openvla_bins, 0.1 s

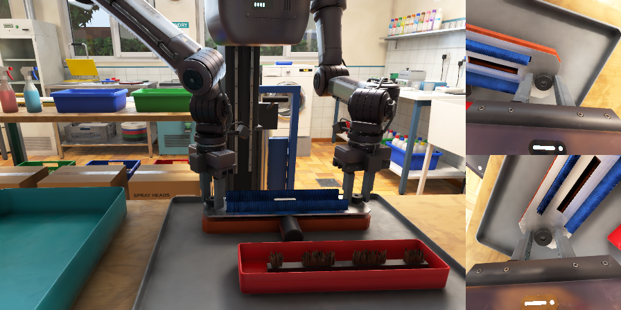R -46 100 675, 0 95 31, 64 23 -73, 38. L 281 96 686, 0 95 31, 98 -6 21, 35. Base. Camera 366, 0 -95 -31

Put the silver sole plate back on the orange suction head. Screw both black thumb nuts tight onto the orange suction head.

128 128 128 128 128 128 0 129 128 128 128 128 128 0 128 128 128
